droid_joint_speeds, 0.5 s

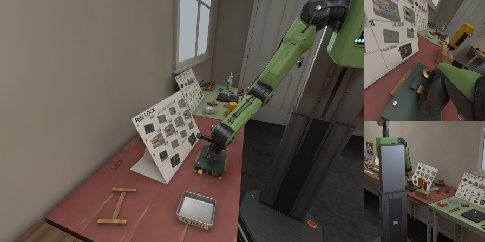R joints 14 19 61 -107 158, 351 -392 36, 5 -9 -99, -97 -25 -3, 9, tips 18 30 107, 18 62 108, 7 45 63, -10 44 55. Torso joints 847. Base. Camera 967 -173 550, -75 -48 -45, -55 83 3

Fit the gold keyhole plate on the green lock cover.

[-0.02, 0.00, 0.01, 0.02, 0.01, 1.00, 0.000, 0.000, 0.000, 0.000, 0.000, 0.000, 0.000, 0.000, 0.000, 0.000, 0.000, 0.000, 0.000, 0.000, 0.000, 0.000]
